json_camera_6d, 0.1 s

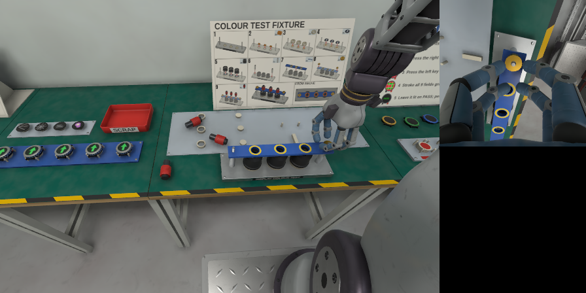R 302 -16 562, 1 63 78, 28 75 -61, 24, tips 20 -17 144, 18 22 146, -18 12 143, -18 -12 143. Base. Head -4 51. Camera 546, 0 -63 -78
{"arm": {"position": [0.302, -0.016, 0.562], "rotation": [0.961, -0.217, 0.170, 0.275, 0.745, -0.607], "gripper": 0.024, "thumb": [0.020, -0.017, 0.144], "index": [0.018, 0.022, 0.146], "middle": [-0.018, 0.012, 0.143], "ring": [-0.018, -0.012, 0.143]}, "base": [0.000, 0.000, 0.000], "head": [-0.066, 0.887]}

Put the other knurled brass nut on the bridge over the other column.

{"arm": {"position": [0.312, -0.043, 0.553], "rotation": [0.955, -0.228, 0.188, 0.296, 0.743, -0.600], "gripper": 0.034, "thumb": [0.018, -0.024, 0.146], "index": [0.018, 0.026, 0.146], "middle": [-0.018, 0.023, 0.146], "ring": [-0.018, -0.023, 0.146]}, "base": [0.000, 0.000, 0.000], "head": [-0.066, 0.887]}
